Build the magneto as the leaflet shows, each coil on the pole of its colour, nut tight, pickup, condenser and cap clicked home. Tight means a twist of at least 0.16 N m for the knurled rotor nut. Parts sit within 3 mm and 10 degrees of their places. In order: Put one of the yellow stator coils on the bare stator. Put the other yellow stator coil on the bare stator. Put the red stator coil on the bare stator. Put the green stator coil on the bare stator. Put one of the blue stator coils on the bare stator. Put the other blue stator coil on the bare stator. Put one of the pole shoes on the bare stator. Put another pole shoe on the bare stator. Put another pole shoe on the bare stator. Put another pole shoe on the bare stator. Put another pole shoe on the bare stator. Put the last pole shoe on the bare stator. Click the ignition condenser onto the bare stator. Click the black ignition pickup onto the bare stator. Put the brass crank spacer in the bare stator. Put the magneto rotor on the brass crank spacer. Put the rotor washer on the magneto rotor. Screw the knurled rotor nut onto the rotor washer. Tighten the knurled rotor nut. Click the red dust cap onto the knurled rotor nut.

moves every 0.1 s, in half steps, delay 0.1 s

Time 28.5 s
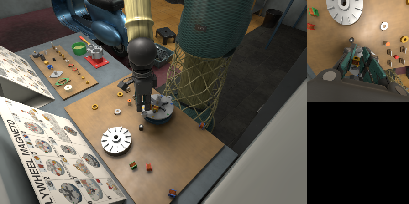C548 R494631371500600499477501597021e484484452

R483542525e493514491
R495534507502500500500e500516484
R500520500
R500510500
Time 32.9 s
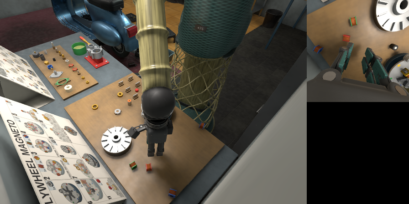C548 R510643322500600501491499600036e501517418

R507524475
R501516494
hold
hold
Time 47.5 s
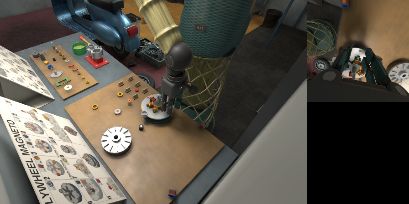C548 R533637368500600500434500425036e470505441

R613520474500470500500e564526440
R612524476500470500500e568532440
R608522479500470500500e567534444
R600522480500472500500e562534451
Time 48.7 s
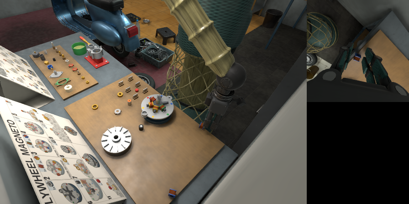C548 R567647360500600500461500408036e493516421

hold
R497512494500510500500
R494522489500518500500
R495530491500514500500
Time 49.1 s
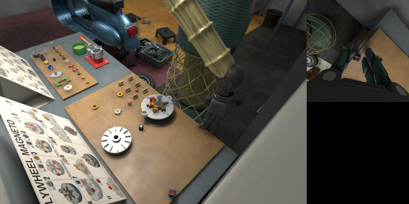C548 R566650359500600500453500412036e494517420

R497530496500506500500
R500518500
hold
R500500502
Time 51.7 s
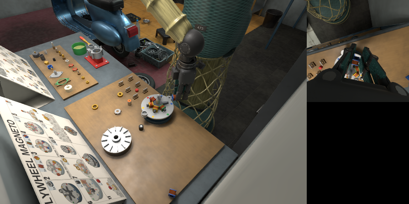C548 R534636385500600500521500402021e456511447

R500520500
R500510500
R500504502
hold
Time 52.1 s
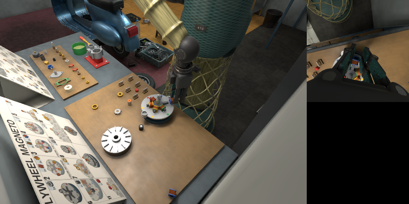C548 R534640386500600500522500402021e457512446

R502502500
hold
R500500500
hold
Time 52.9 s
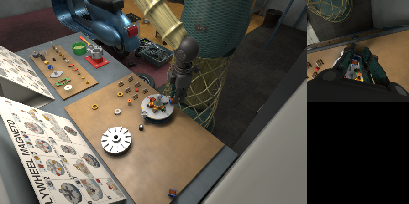C548 R534641385500600500522500402021e457513445

R490510497
R485504496
R479502495
R473502494e481510511
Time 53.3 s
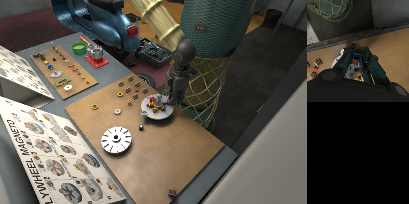C548 R530642384500600500522500402021e455513446

R471502494e478510513
R475500493
R485500496
hold
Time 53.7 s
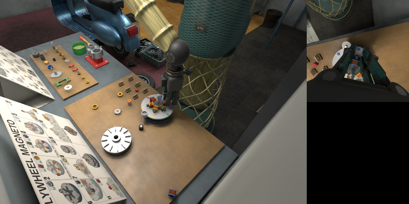C548 R526642384501600500522500402021e451515449

hold
R500500500500500502510
R500500500500500502507
hold
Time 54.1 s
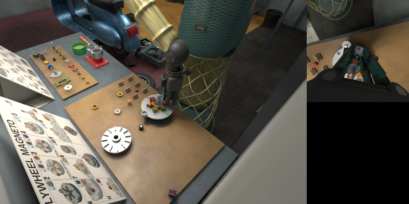C548 R525642384500600500522500402028e452515448

R502498500
hold
hold
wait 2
R500478498
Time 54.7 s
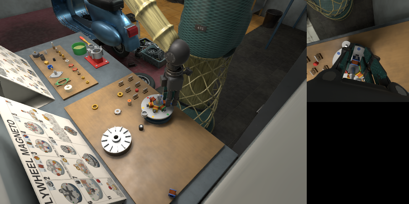C548 R526642384500600500522500402028e452514448

R500460488500496500508
R503466447500484500500e503510490
R506488402500472500500e512540460
R507508376500464500500e524556440
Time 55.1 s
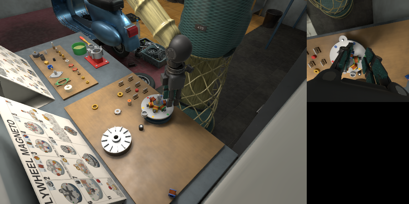C548 R526635373500600500533500406036e453516446

R506514370500462500500e531562435
R506514372498462500500e537564434
R506516372498462500500e543566435
R506516370498462500500e549568434
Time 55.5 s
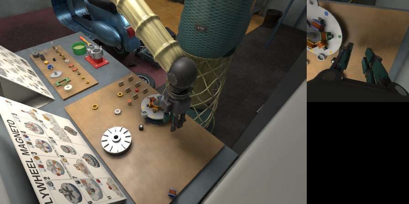C548 R526638345500600501558501419036e461530431

R505518368498462500500e555572436
R508516370496462501500e562572439
R508516372496464501500e572574439
R507514380496466501500e579568444
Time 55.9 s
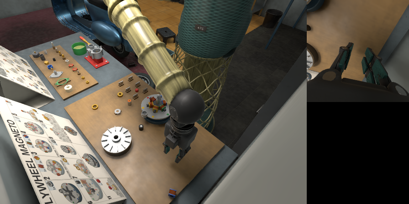C548 R527641316501600501578500438036e475547417

R505514396496470503500e578566451
R505520433496480503500e554552468
R501524467496490501500e526532484
R499516490496496501500e507510495
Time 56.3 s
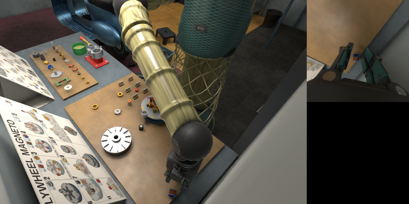C548 R527646301500600501587500451036e487558409

hold
hold
hold
R500500500
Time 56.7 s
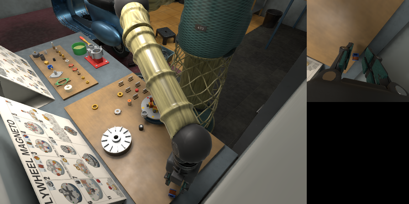C548 R527646300500600500587500451036e487558409

hold
R500500500500498500500
R498504500500490498500
R496508499499480496500
R492518499497472494500
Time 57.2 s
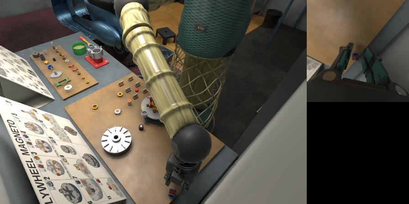C548 R527647300501600500590499456036e486559410

R492524501497470492500
R494526501
R498522500500494498500
R502512500
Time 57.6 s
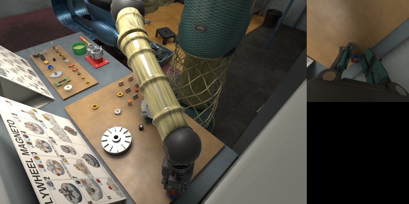C548 R525652300505600499596495471036e483563410

hold
hold
R500500502500500500464
hold
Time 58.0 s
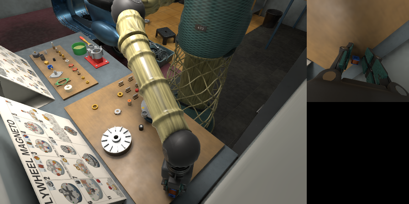C548 R526653300505600499596495472036e483563410

hold
hold
hold
hold
R500480502
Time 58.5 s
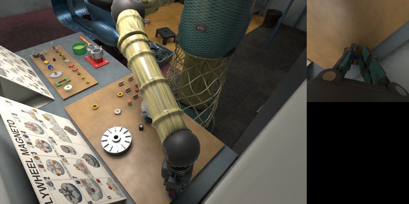C548 R526653300505600499596495472021e483563410

R499460510e485478508
R497450547e451452527
R492452588500500502500e422432547
R487454609e413426559
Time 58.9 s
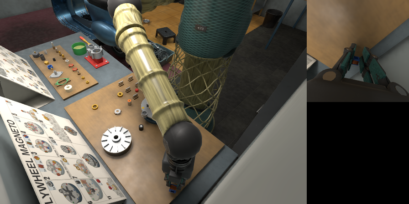C548 R525645307504600498596495471021e474553416

R488460617e420432562
R491462619504502501500e428436563
R491462619e434442564
R491462619504500501500e441444565
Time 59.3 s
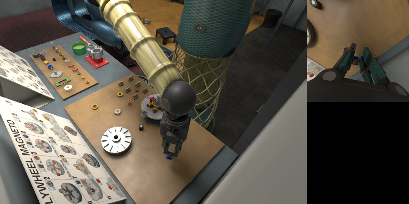C548 R523635335503600497596497471021e458538430

R489464619e445448566
R489464619504500501500e449448568
R491464619e451452570
R491462619e454456571
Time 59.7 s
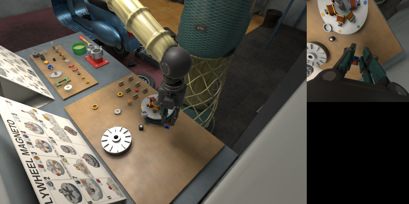C548 R522627361502600498596498471021e446527446

R489462619504500501500e456458575
R489464619e460462576
R490472617504502501500e462468574
R492500612e464482562
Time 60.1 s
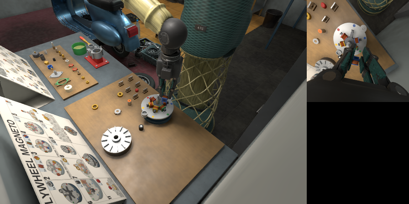C548 R520621383501600499596499471021e437518463

R492536600502500502500e471502540
R495570563502500502500e483522508
R498586529e493536481
R499572508e500532474
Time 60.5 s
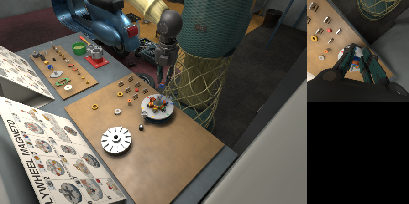C548 R519630401500600500596500470021e433522466

R500546502e499522482
R500522502
R500510502
R502504500
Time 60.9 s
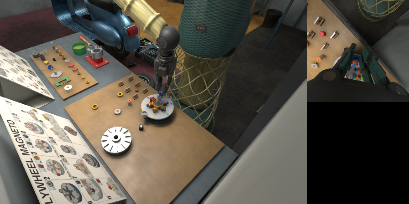C548 R518639402500600500595500470021e433525464

hold
hold
hold
R500500500
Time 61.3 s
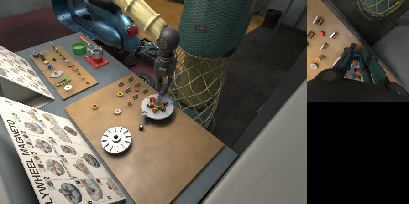C548 R519640402500600500595500470021e433525463

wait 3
R502508500
R502514498
R499512492
R498506488
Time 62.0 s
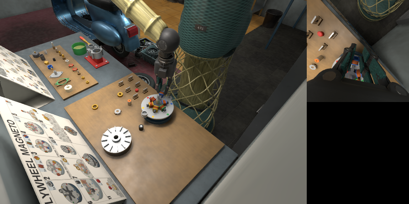C548 R519641401500600500596500470021e433526462

R496506486
R495504482
R493504479
R493504477e501510492
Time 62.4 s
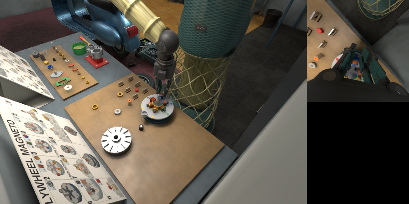C548 R518642398500600500596500470021e434526461

R493504477e501512492
R493502479
hold
hold
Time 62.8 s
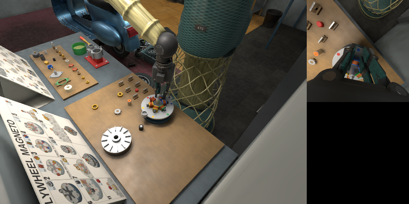C548 R516641394500600500596500470021e434527460

hold
R500502498500500500510
R500500500500500500507
hold
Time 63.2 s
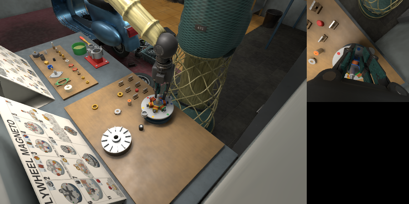C548 R516642393500600500596500470030e434527460

hold
hold
hold
hold
R500480500
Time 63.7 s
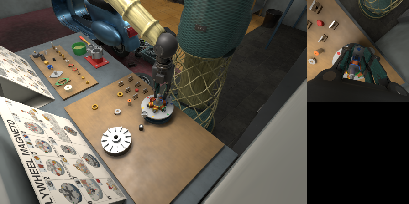C548 R516642394500600500596500470028e434527460

R497464505500508500512
R481468521500538500500e489478534
R463484540500568500500e479480549
R452500549500586500500e474482556
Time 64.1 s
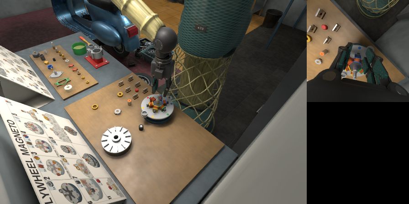C548 R513636397500600500588500452040e431523468

R449510554500594500500e474484558
R449514556502596500500e476486558
R449514554502596500500e478488558
R449514554500596502500e476492560
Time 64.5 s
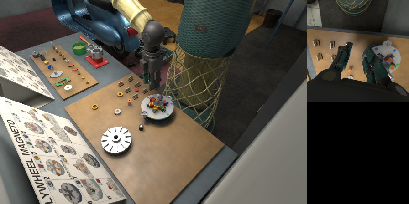C548 R503638408500600500536500407040e426520481

R449514554500596502500e474496562
R449514554502598500500e477496564
R449514552502596500500e479498564
R456514549500584502500e480500557
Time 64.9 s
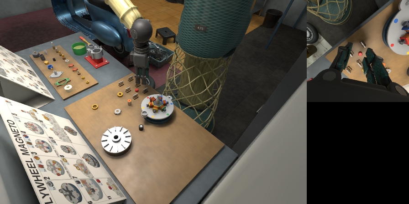C548 R491641420501600500464500407040e421519496

R463514540500570502500e484504547
R477518523502544500500
R489522510502520500500
R498516502500508502500
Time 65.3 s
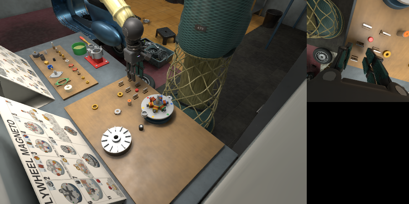C548 R485645428501600500428500431040e418521502

R502504500500502502500
hold
hold
R500500500
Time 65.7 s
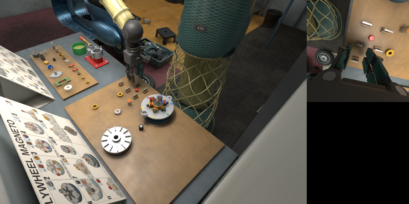C548 R485646428500600500427500432040e418521501

hold
R500502500
R500514498
R500526498
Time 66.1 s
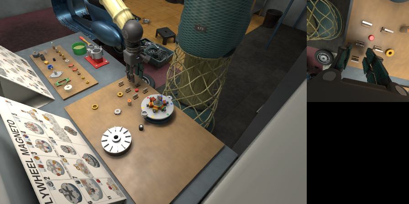C548 R484647428500600500427500432040e418521501

R500530498500502500500
R500528498e496518484
R502516500
hold
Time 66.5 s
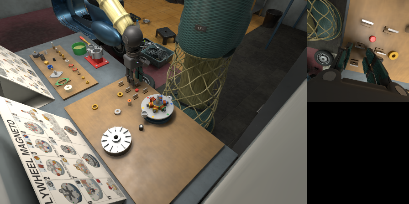C548 R484653427500600500426500433040e418524497

hold
R500500502500500500460
hold
hold
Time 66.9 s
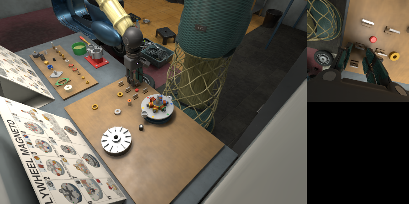C548 R484653428500600500426500433032e418524498

hold
R502498500
hold
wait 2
R502480498
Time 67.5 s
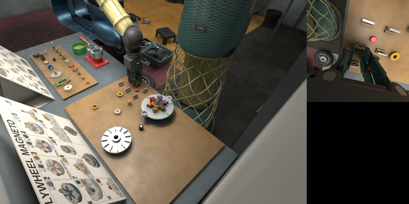C548 R484653428500600500426500433025e418524497

R507458489
R522446456e520472481
R537444422e533472445
R546448400e544470423
